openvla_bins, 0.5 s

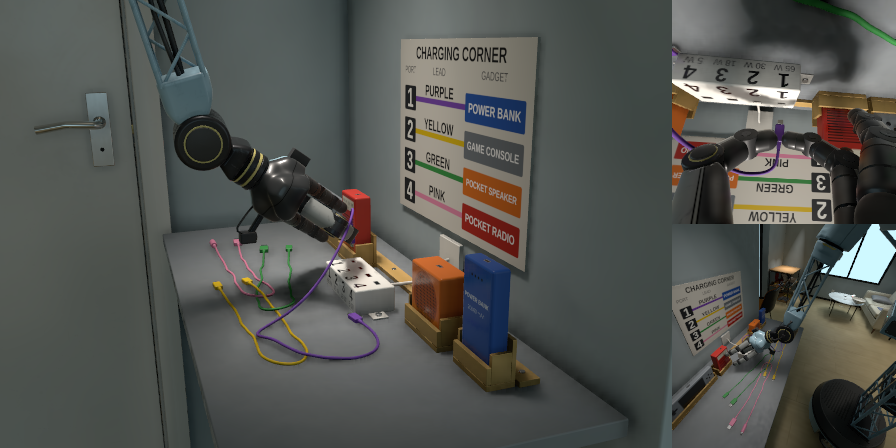R 16 12 1093, 77 50 40, -33 -22 92, 4, tips 0 -20 160, 30 93 177, 0 7 162, -30 92 177. Camera 393, -2 -96 -27

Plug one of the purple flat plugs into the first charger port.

128 141 132 125 128 127 0 128 128 128 128 129 128 128 128 128 128 129 128
